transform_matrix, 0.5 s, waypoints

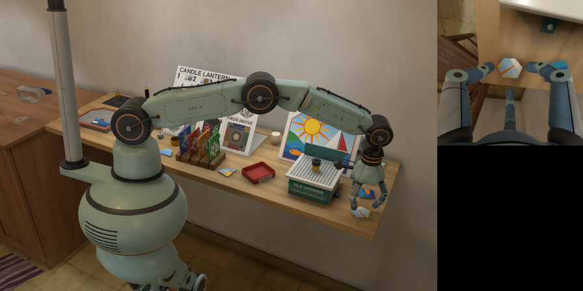R 207 -656 52, 0 1 -100, 90 -44 0, 62, tips 0 -39 146, 34 19 147, -33 19 147. Base. Camera -883 -683 848, 78 37 -51, 42 -91 -2
matrix: 0.443 0.897 0.005 0.207 0.896 -0.443 0.011 -0.656 0.012 -0.001 -1.000 0.052; gripper: 0.062; thumb: 0.000 -0.039 0.146; index: 0.034 0.019 0.147; middle: -0.033 0.019 0.147
base: 0.000 0.000 0.000

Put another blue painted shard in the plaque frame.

matrix: 0.443 0.897 0.004 0.207 0.897 -0.443 0.000 -0.658 0.001 0.003 -1.000 0.031; thumb: 0.000 -0.039 0.147; index: 0.034 0.019 0.146; middle: -0.034 0.020 0.146
